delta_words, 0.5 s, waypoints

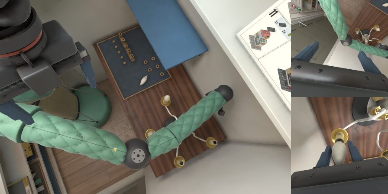R 392 951 198, -1 100 -1, -89 -2 -45, 46. L -145 283 68, -3 96 -29, 77 20 61, 110. Base. Camera 1215, 2 97 24, 100 -2 0

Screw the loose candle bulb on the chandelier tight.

R right 0 ccw 24 L right 0
